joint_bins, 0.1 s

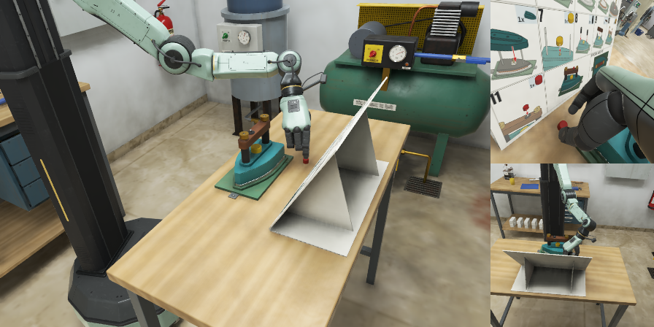R joints -7 40 49 -37 -84 98, 766 -44 867, 14 1 -99, 7 -100 0, 16, tips 20 32 149, 20 80 150, 8 53 90, -13 49 80. Torso joints 709. Base. Camera 810 -1003 1433, -20 82 -54, 98 20 -7

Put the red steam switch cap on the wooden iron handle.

128 130 120 128 133 132 35 128 128 128 128 128 128 128 128 128 128 128 128 128 128 128 128
